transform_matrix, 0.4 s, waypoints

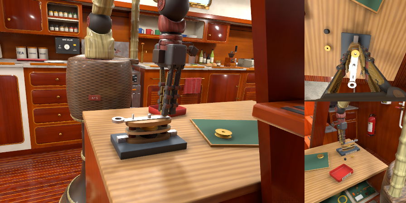R 658 290 118, 1 -1 -100, 90 44 0, 24. Base. Camera 1246 190 285, -96 10 -25, 9 99 6
matrix: -0.439 0.899 0.007 0.658 0.899 0.439 -0.008 0.290 -0.010 0.003 -1.000 0.118; gripper: 0.024
base: 0.000 0.000 0.000

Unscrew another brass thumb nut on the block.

matrix: -0.991 0.135 0.005 0.658 0.135 0.991 -0.005 0.290 -0.005 -0.004 -1.000 0.118; gripper: 0.014
